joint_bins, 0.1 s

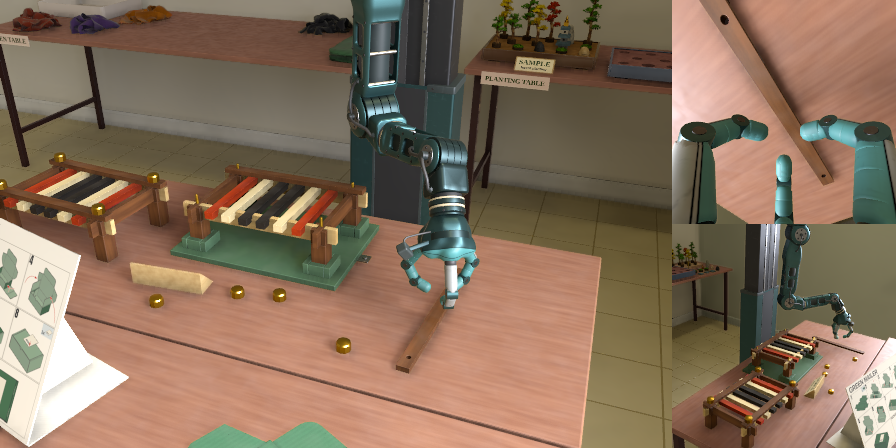R joints -45 -10 109 -15 -61 -157, 311 197 795, 0 0 -100, -91 -42 0, 40, tips 0 -28 137, 25 14 137, -24 14 136. Torso joints 730. Base. Camera 1298 387 1466, -82 -32 -47, -36 93 0

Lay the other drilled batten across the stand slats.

128 128 128 128 128 128 70 128 128 128 128 128 128 128 128 128 128 128 128 128
